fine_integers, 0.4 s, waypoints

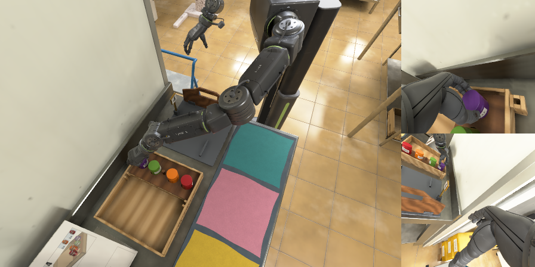R 378 -29 223, 0 0 -100, 92 39 0, 81, tips 13 -10 103, 18 89 104, 3 90 105, -11 90 102, -24 88 86. L 639 467 78, 3 -6 -100, -96 -29 -1, 37, tips 13 -15 104, 20 -65 105, 4 -64 105, -9 -36 47, -19 -35 42. Base. Camera 381 839 857, 0 -53 -85, -100 5 -3
37807,-2897,22259,17330,26168,-25,8060,1254,-1036,10329,1775,8900,10427,331,8963,10528,-1054,8992,10217,-2366,8785,8576,63930,46672,7790,25004,-18564,909,3688,1278,-1491,10446,2047,-6470,10539,429,-6409,10513,-898,-3632,4699,-1878,-3500,4240,0,0,0

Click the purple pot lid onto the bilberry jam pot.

37829,-2896,22251,17332,26168,-25,8060,1252,-1034,10330,1776,8898,10428,330,8961,10529,-1056,8989,10218,-2367,8783,8577,63918,46642,7676,24992,-18556,896,4151,1259,-1211,10464,2048,-6761,10554,398,-6689,10538,-867,-3606,4691,-1851,-3501,4229,-1,-2,1
